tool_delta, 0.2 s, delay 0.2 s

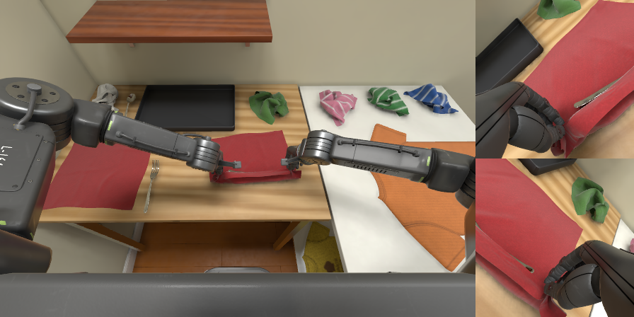R 176 586 338, 2 98 -21, -10 21 97, 0, tips 15 41 102, 18 48 105, 3 41 102, -10 42 102, -23 44 92. L -60 587 322, 5 98 -21, 1 -21 -98, 0, tips 14 -40 102, 17 -50 106, 3 -45 104, -11 -43 103, -23 -44 92. Base. Head 0 57. Camera 1503, 0 84 54, 100 0 0

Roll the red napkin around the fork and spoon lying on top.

R498522502526501503500t503527483i498480491m501497499r500500500l500500500 L500474501474499500500t502487494i500515494m500502499r500499500l499499500 B500500500
